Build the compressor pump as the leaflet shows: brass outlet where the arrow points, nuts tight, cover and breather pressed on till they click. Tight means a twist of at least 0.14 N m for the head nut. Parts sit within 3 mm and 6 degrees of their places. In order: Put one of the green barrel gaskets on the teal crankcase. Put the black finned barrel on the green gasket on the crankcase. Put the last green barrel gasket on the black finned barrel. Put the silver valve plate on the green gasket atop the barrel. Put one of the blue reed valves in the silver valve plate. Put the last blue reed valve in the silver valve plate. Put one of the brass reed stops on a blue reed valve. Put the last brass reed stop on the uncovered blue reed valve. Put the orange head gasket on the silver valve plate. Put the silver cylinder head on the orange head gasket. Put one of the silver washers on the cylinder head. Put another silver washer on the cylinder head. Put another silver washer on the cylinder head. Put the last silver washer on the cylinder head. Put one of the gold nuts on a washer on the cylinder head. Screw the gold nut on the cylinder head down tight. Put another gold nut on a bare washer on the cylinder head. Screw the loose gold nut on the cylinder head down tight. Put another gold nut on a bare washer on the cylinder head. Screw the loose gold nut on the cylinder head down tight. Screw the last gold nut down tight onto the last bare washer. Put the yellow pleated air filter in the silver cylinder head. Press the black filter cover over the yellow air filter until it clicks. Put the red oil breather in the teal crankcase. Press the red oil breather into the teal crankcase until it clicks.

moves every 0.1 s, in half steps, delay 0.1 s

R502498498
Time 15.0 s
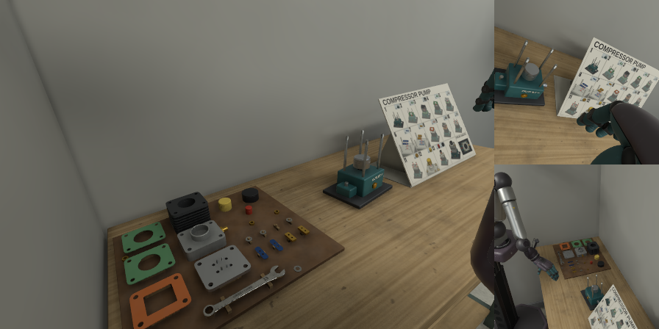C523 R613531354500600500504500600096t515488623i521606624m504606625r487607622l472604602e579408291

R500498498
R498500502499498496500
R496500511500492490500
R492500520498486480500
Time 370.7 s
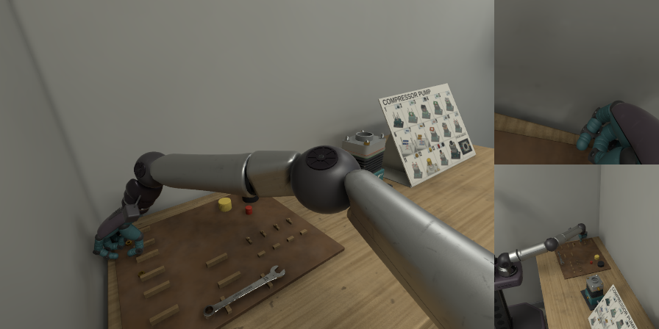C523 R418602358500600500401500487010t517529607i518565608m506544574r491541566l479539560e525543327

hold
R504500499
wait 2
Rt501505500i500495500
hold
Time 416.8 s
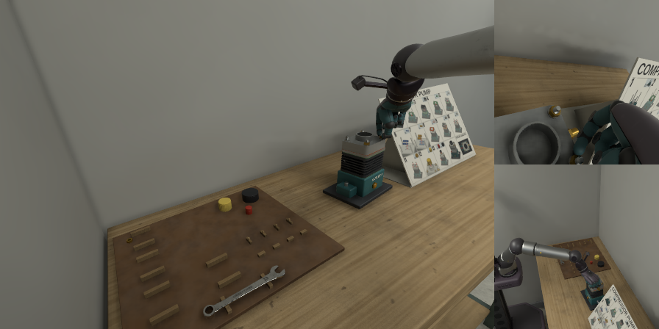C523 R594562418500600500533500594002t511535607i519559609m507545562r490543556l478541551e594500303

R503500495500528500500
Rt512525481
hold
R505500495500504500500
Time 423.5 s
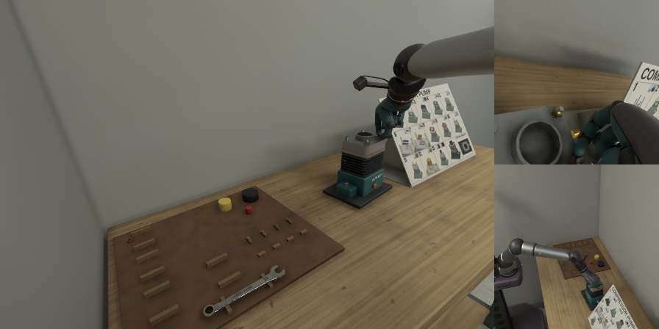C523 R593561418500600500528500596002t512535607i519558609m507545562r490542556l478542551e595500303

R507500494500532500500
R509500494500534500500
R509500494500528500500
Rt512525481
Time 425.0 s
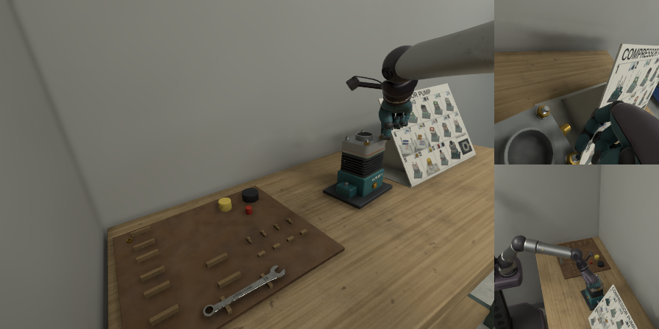C523 R595562418500600500550500587010t513529607i519564609m507544565r490541557l478541553e589499304

Rm499500506r500500506l501498503
hold
Rt501500500m500500502r500500504
Rm500500501l500500501
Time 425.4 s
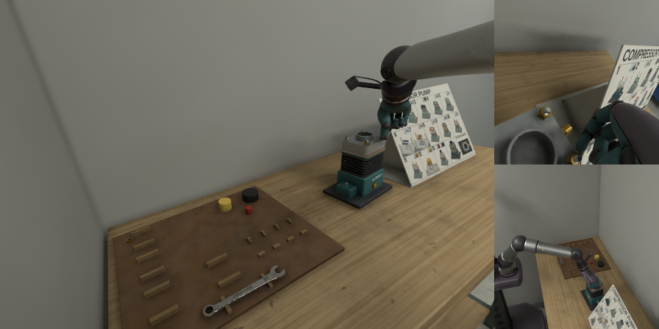C523 R594562418500600500550500587008t517531606i518564608m506544573r490540564l479538557e589499304

Rm500500501
Rl500501501
hold
Rl500501501
R500498498500496500500
R500498498500472500500
R500500500498444500500
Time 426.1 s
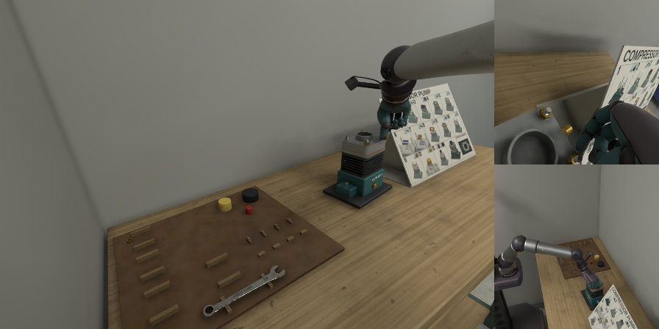C523 R594562418501600500548500588008t517531606i518564608m506544574r490540566l478539559e589499304

R502500500498424500500
R500498500500416502500e587544495
R500498500500414502500
R500498498502418502500
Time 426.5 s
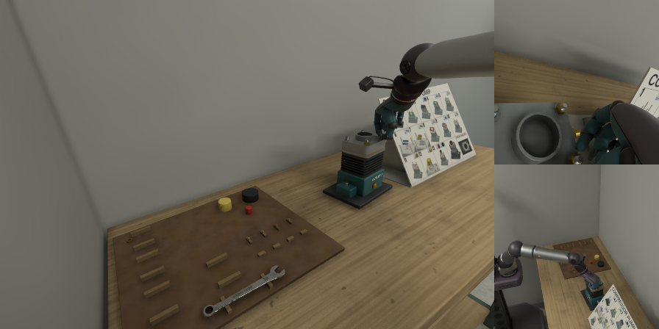C523 R594562418501600499508501600008t517531606i518564608m506544574r490540566l478539559e599502303

R500498498502442502500
R500498498
hold
R499498496500498500500
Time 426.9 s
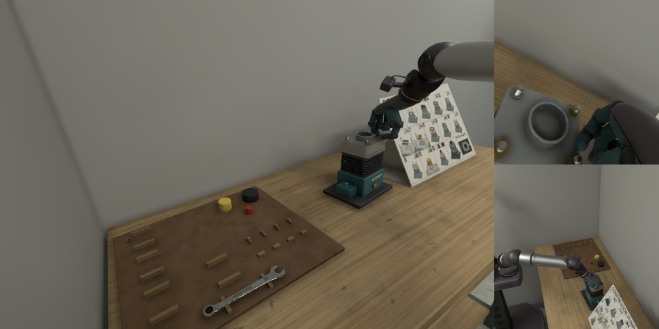C523 R594562419500600500477500597008t517531606i518564608m506544574r490540566l478539559e608510304

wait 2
Rt500505500i500495500
hold
Ri500494500
Rt500497500i501494500
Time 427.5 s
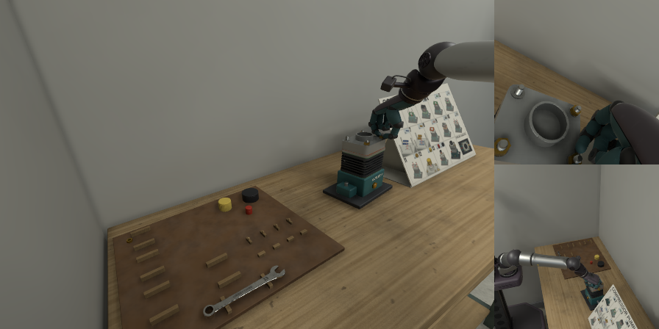C523 R594562418500600500476500597003t517534607i518560608m506544574r490540566l478539559e609511304

Rt500498499i500499499
Rt501509495i502491494m500500499r500500499l501500499
Rt503519489i504483487m500500497r500500497l501500497
Rt503524485i505478483
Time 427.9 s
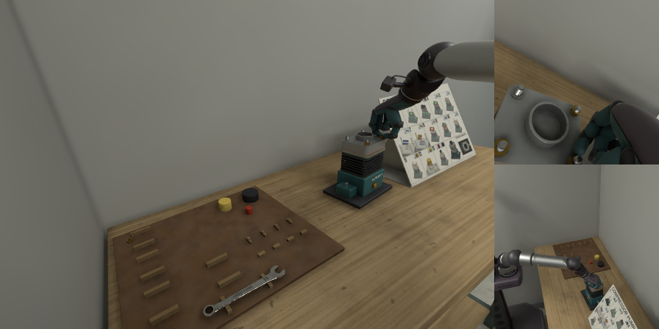C523 R594562419500600500476500597002t517533606i518557608m506544574r490540566l479539559e609511304

Rm500500497r500500497l500500497
Rt504525484i506476482m500500497r500500497
R498498498498498500500i506476481m500500497l500501498
Rm500500497r500500497l501501498
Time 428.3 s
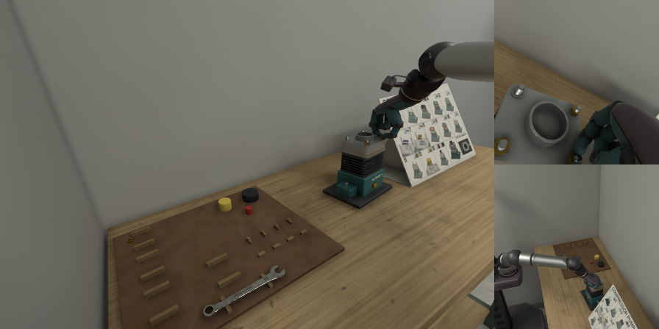C523 R594562418500600500476500597001t517535607i518558609m506544569r490540561l479540555e608511304

hold
Rt504524482i506476480m500500497r500501497l500501498
hold
Rm500500497r500501498l500500498
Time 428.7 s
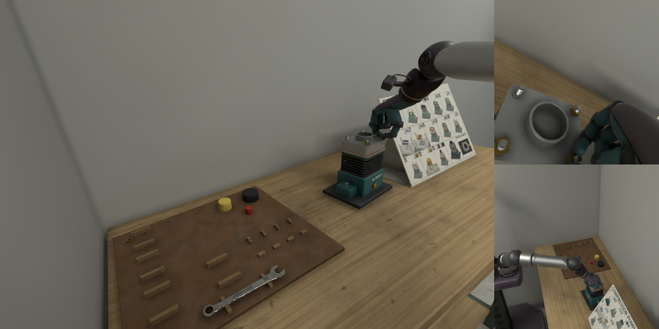C523 R594562418500600499475501597001t517535607i518558609m506544566r490541558l479541553e608511305

R497500497502502500500m500501498l500501498
R497500497502510500500
R499500496500518500500r499501499
R499500496500524500500
R499500496500526500500
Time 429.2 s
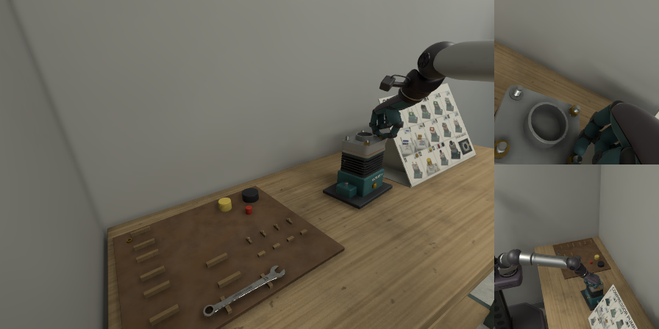C523 R594562418500600500481500598002t517535606i519558609m506545563r490542556l478542551e607509304

R499500496500528500500
R499500496500528500500
R499500496500528500500
R501500496500526498500
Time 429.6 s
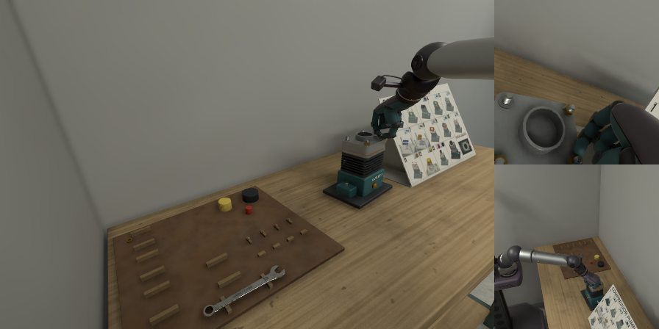C523 R594562418500600500495500600001t516535606i519558609m506545563r490542556l478542551e604506303

R501500496500518498500e487490499
hold
hold
R502500498
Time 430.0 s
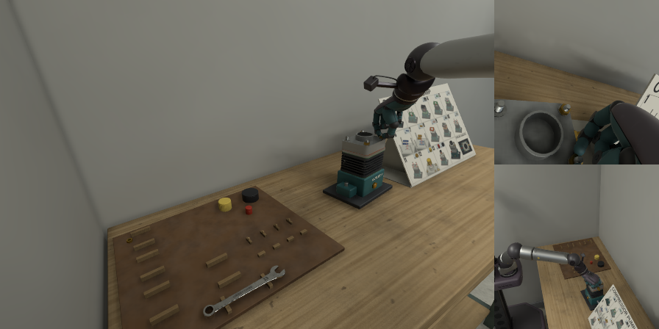C523 R594562418500600500506500600002t514535607i519558609m506545563r490542556l478542551e602504302

R502500498500502500500
hold
R502500498500508500500
R501500496500516500500
R501500496500526500500
R501500496500530500500
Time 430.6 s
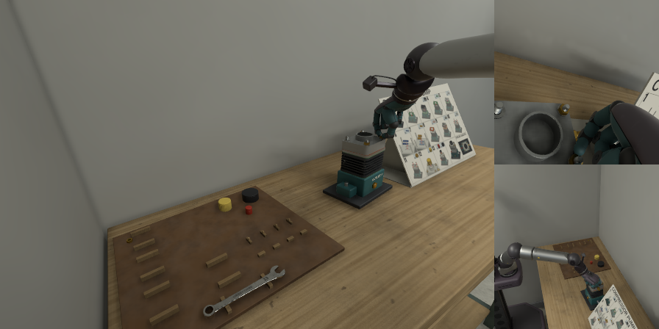C523 R594562418500600500509500600002t514535607i519558609m506545563r490542556l478542551e601503302

R503500495500526500500
hold
Rt510524482r500501499
hold
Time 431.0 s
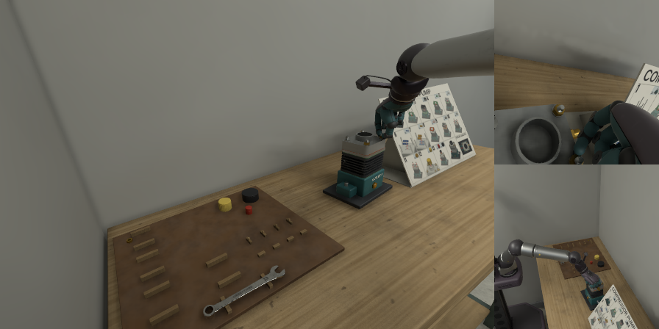C523 R594562418499600500522500597002t512535607i519559609m506545563r490542556l478542551e597501302

R503500497500504498500
hold
hold
R503500497500502500500
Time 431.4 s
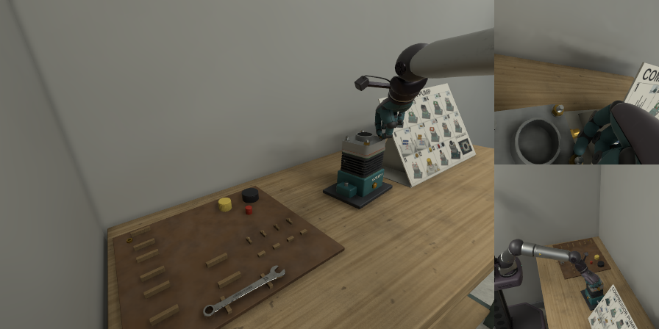C523 R594562418500600500523500597002t512535607i519558609m506545563r490543556l478542550e596501303

hold
R502500498
R498500498t511525481i505475480
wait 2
Rt509520487i503480486
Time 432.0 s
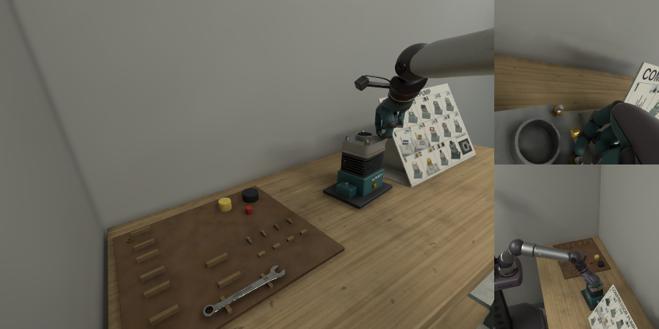C523 R594562418500600499524501597002t513535607i519558609m506545563r490543556l478542550e596501303

Rt504507496i501492496
Rt500499500i500501500
Rt500497500i500503500
Rt500495500i499506500
Rt503494501m500499505r500498504l500498504
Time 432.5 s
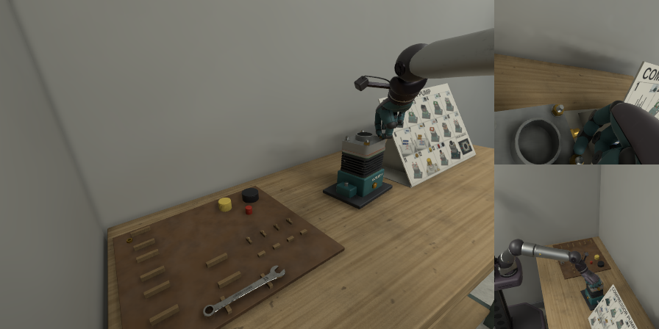C523 R594562418500600499524501597005t513533607i519560609m506545563r490543556l478542550e596501303

Rt504497500i499503499m500498507r500499504l500499503
Rt503501500i499500499m500499507r500498507l501498506
Rt502502499m500500506l500500503
Rr500500504l500500503
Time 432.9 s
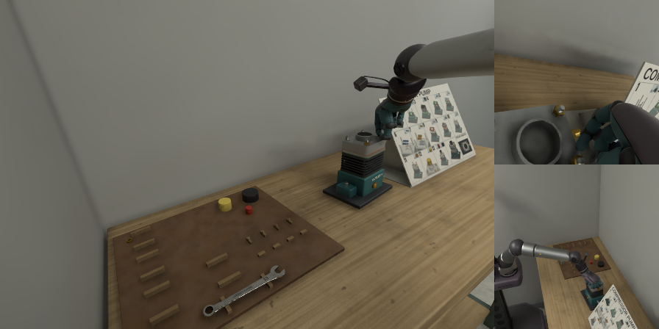C523 R593562418500600499524501597009t516529607i518564608m506543571r490541562l479540556e596501303

Rr500500502l500500502
Rm500500501r500500502
hold
Rr500500501l500500501
Rr500500501
hold
Rl501499501
R499490496t501498500i500502499
R499476496
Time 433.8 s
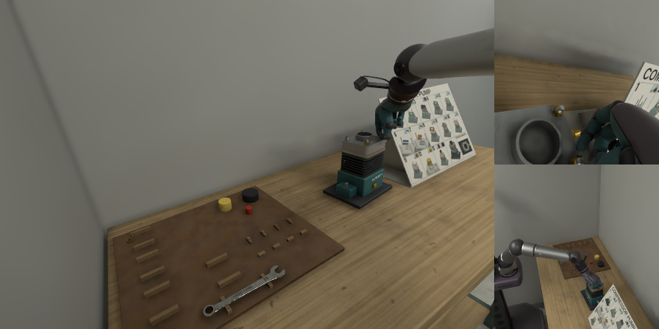C523 R593562418500600499524501597008t517530606i518564608m506543574r490540566l478539559e596501303

R495460495t500498500i500502500
R489448494500496500500
R464450487500490500500
R430462479500480500500
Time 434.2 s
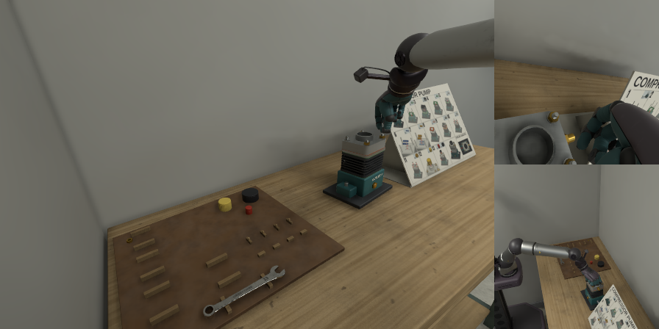C523 R592555418500600500523500597011t517528606i518566608m506543574r490540566l479539560e595500302

R395482468500474500500e487478478
R377500464500470500500
R371514461500470500500
R371520461500470500500
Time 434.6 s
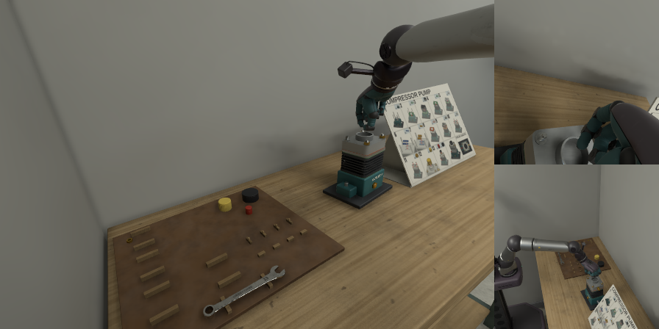C523 R576553414500600499509500600011t517528606i518566608m506543574r490540566l479539560e593496299

R371524461500470500500
R371524461500470500500e481492498
R373526461500470502500e484496503
R371524461500470502500e481500508
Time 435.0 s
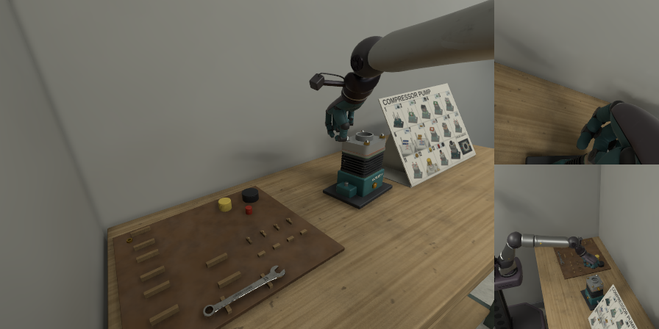C523 R553557408501600499491501600011t517528606i518566608m506543574r490540566l479539560e589494298

R373524461500470502500e476502513
R371524461500470500500e473504518
R373526461500470500500
R373526461500470500500
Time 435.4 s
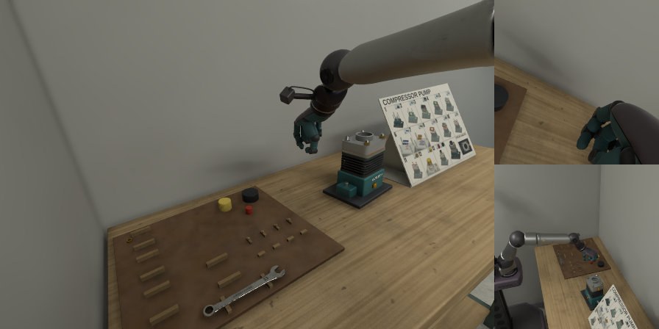C523 R531562402500600500473500596011t517528606i518566608m506543574r490540566l479539560e585494299

R373526461500470500500
R371526461500470502500
R371526463500470502500e463522537
R373526462500470502500
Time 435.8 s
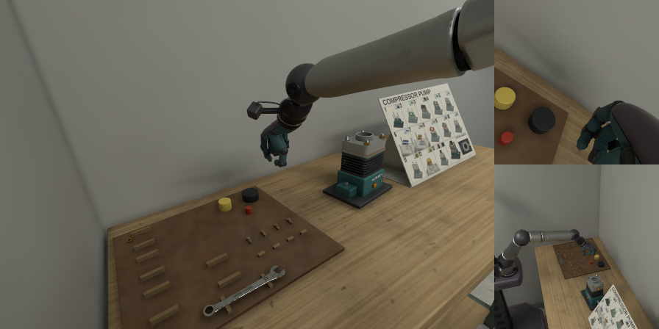C523 R509566396500600500457501590011t517528606i518566608m506543574r490540566l479539560e579495304

R373524462500470500500
R373524461500470500500
R373524461500470500500
R373524462500470502500e444538541
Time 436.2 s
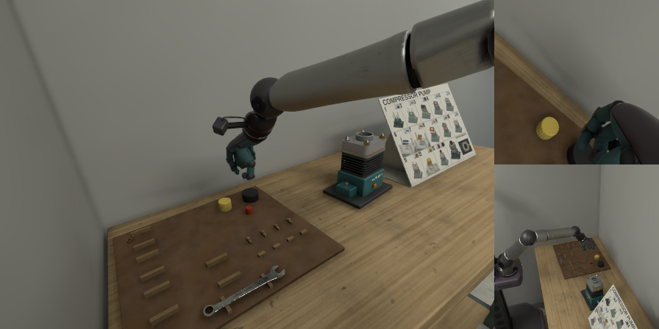C523 R485571389501600500440501580011t517528606i518566608m506543574r490540566l479539560e569500312

R373526462500470502500e440544542
R373526462500470502500e435548541
R373526462500470500500e426550537
R373524461500470500500e421554534
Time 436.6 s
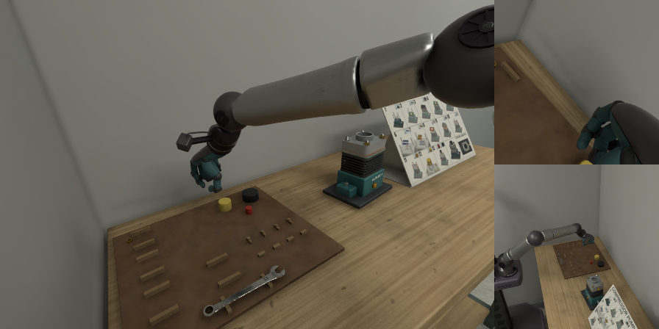C523 R465575384500600500428501569011t517528606i518566608m506543574r490540566l479539560e561506317

R373524461500470500500
R375526462500470502500
R375526462500470502500
R375526462502470502500
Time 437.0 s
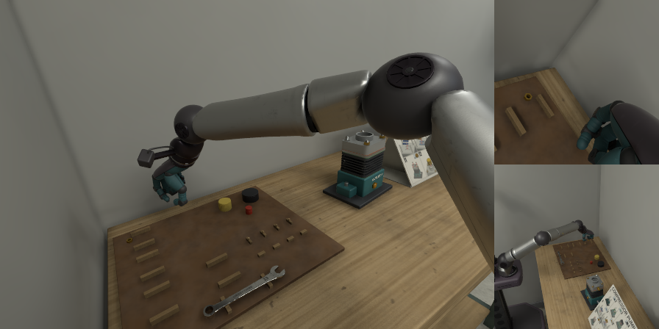C523 R443580378501600499417501556011t517528606i518566608m506543574r490540566l479539560e547515322

R373524462502470502500
R373524462502470502500
R397520469500476500500
R438512479
